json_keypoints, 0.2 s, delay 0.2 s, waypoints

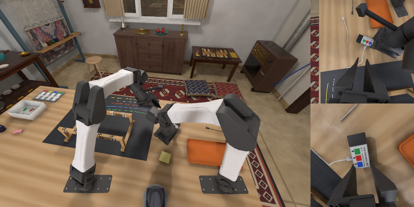R 316 -86 894, 19 -8 -98, -63 -78 -6, 40. L 388 -15 1005, -18 -55 -82, -89 45 -11, 21. Camera -79 0 1508, 71 0 -71, 1 -100 0
{"right": {"points": [292.9, -76.5, 1011.1, 334.3, -62.9, 895.4, 297.0, -109.2, 892.0]}, "left": {"points": [408.9, 51.2, 1102.7, 369.5, -5.6, 1002.5, 405.6, -23.9, 1007.0]}}

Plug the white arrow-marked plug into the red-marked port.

{"right": {"points": [313.0, -92.2, 1010.9, 352.8, -99.5, 895.2, 308.7, -122.3, 892.2]}, "left": {"points": [444.9, 113.5, 1127.1, 408.8, 53.9, 1027.3, 445.6, 37.2, 1032.3]}}
